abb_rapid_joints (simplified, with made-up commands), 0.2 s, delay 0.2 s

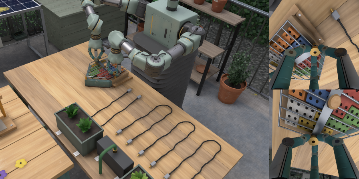R joints 106 47 -111 120 -112 91 -130, 429 -221 93, 0 0 -100, 99 -13 0, 20, tips 0 -20 147, 15 8 146, -15 11 146. L joints 85 9 -84 102 -134 119 133, 425 -34 94, 0 0 -100, 16 99 0, 21, tips 0 20 147, 14 -9 146, -16 -10 147. Torso joints 287. Base. Camera 1223 887 1053, -55 -51 -67, -73 68 8
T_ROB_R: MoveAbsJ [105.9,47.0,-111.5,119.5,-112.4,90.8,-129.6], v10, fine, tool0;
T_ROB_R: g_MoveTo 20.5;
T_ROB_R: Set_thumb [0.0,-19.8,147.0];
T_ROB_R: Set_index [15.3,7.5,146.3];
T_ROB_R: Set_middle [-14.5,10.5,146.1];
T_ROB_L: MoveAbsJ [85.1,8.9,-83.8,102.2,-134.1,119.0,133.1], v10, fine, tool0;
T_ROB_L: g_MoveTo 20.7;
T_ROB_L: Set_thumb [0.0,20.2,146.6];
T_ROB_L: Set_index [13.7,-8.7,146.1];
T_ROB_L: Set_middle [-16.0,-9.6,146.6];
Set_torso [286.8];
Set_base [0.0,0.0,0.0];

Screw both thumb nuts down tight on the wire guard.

T_ROB_R: MoveAbsJ [100.4,48.5,-103.8,119.9,-117.0,97.6,-67.7], v200, fine, tool0;
T_ROB_R: g_MoveTo 4.8;
T_ROB_R: Set_thumb [0.0,10.4,129.5];
T_ROB_R: Set_index [-17.3,-9.3,120.8];
T_ROB_R: Set_middle [14.8,-11.1,121.9];
T_ROB_L: MoveAbsJ [91.4,9.5,-91.5,102.8,-123.4,107.3,79.8], v200, fine, tool0;
T_ROB_L: g_MoveTo 5.7;
T_ROB_L: Set_thumb [0.0,-5.1,132.4];
T_ROB_L: Set_index [-13.2,8.3,125.0];
T_ROB_L: Set_middle [14.3,9.1,124.5];
Set_base [0.0,-0.1,0.0];
